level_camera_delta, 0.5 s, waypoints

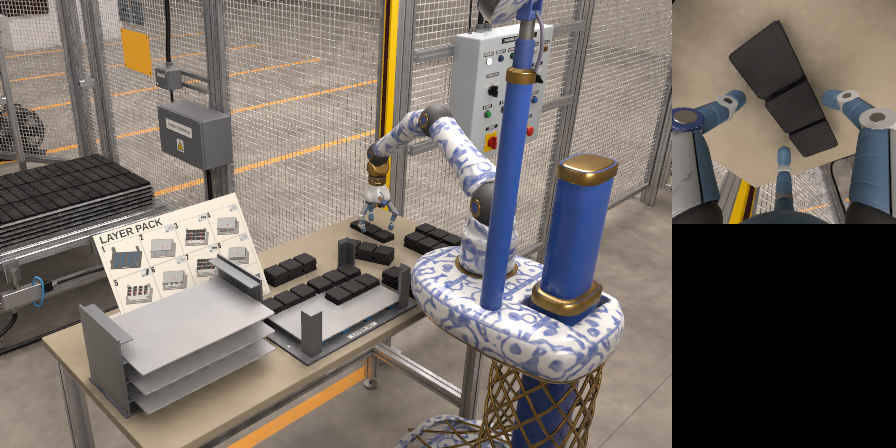R 146 962 2045, 0 100 1, -95 0 32, 91, tips 0 -54 146, 46 27 147, -46 27 147. Base. Camera 1773, 1 43 90, 100 -1 0

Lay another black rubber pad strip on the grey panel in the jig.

R500513500500500500493t500506500i495497500m505497500
